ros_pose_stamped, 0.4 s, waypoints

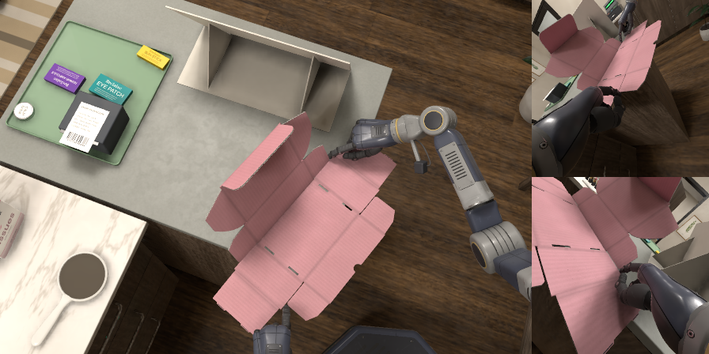R 595 -271 878, 16 18 -97, 66 72 24, 0, tips 33 78 94, 29 110 121, 6 40 64, -10 37 58, -22 37 54. L 379 161 878, 16 -13 -98, -72 66 -20, 0, tips 32 -78 94, 29 -110 121, 5 -40 64, -10 -38 59, -22 -38 55. Base. Camera 358 223 2096, 26 -22 -94, -64 -77 0
right_pose: {position: {x: 0.5945, y: -0.2710, z: 0.8776}, orientation: {x: 0.359, y: 0.925, z: 0.116, w: 0.041}}
right_gripper: {position: 0.0000}
right_thumb: {thumb_x: 0.0331, thumb_y: 0.0777, thumb_z: 0.0943}
right_index: {index_x: 0.0291, index_y: 0.1100, index_z: 0.1208}
right_middle: {middle_x: 0.0057, middle_y: 0.0402, middle_z: 0.0642}
right_ring: {ring_x: -0.0097, ring_y: 0.0372, ring_z: 0.0584}
right_little: {little_x: -0.0220, little_y: 0.0374, little_z: 0.0541}
left_pose: {position: {x: 0.3792, y: 0.1607, z: 0.8781}, orientation: {x: -0.403, y: 0.909, z: -0.092, w: 0.046}}
left_gripper: {position: 0.0000}
left_thumb: {thumb_x: 0.0323, thumb_y: -0.0781, thumb_z: 0.0942}
left_index: {index_x: 0.0289, index_y: -0.1104, index_z: 0.1214}
left_middle: {middle_x: 0.0053, middle_y: -0.0401, middle_z: 0.0639}
left_ring: {ring_x: -0.0098, ring_y: -0.0375, ring_z: 0.0591}
left_little: {little_x: -0.0223, little_y: -0.0376, little_z: 0.0548}
base: {forward: 0.0000, left: 0.0000, turn_left: 0.000}

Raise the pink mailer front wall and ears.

right_pose: {position: {x: 0.5943, y: -0.2712, z: 0.8770}, orientation: {x: 0.358, y: 0.926, z: 0.114, w: 0.041}}
right_thumb: {thumb_x: 0.0331, thumb_y: 0.0778, thumb_z: 0.0941}
right_index: {index_x: 0.0298, index_y: 0.1085, index_z: 0.1213}
right_middle: {middle_x: 0.0059, middle_y: 0.0403, middle_z: 0.0642}
right_ring: {ring_x: -0.0097, ring_y: 0.0372, ring_z: 0.0582}
right_little: {little_x: -0.0218, little_y: 0.0375, little_z: 0.0541}
left_pose: {position: {x: 0.3794, y: 0.1606, z: 0.8788}, orientation: {x: -0.403, y: 0.909, z: -0.092, w: 0.046}}
left_thumb: {thumb_x: 0.0323, thumb_y: -0.0773, thumb_z: 0.0946}
left_index: {index_x: 0.0290, index_y: -0.1121, index_z: 0.1206}
left_middle: {middle_x: 0.0053, middle_y: -0.0401, middle_z: 0.0646}
left_ring: {ring_x: -0.0098, ring_y: -0.0375, ring_z: 0.0590}
left_little: {little_x: -0.0219, little_y: -0.0372, little_z: 0.0551}
base: {forward: 0.0010, left: 0.0049, turn_left: -0.009}
